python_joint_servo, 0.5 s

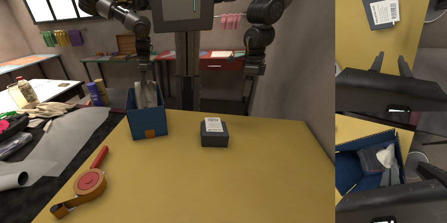R joints 93 15 -125 123 -68 -16 83, 391 -184 1027, 6 -14 -99, -92 -38 0, 3. L joints 95 42 -121 100 -63 -1 42, 507 340 1050, 0 0 -100, -97 25 0, 40. Torso joints 945. Base. Camera 1167 187 1366, -80 -25 -54, -25 97 -8
right.servo_j([1.616, 0.254, -2.177, 2.142, -1.193, -0.288, 1.454])
right.gripper.move(0.003)
left.servo_j([1.665, 0.740, -2.104, 1.745, -1.096, -0.012, 0.729])
left.gripper.move(0.040)
torso.move(0.945)
base.move(0.000, 0.000, 0.000)

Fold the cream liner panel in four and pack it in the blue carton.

right.servo_j([1.595, 0.246, -2.178, 2.076, -1.180, -0.282, 1.402])
right.gripper.move(0.001)
left.servo_j([1.665, 0.740, -2.104, 1.743, -1.096, -0.011, 0.728])
